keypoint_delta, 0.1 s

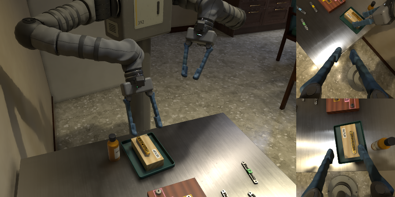R -7 542 642, 22 85 -47, -91 0 -42, 76. L 152 425 797, -26 84 -48, -87 1 49, 26. Camera 623, 0 55 83, 100 0 0

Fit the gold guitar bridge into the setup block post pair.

R524459507498502502498501502 L500500500500500500500500500
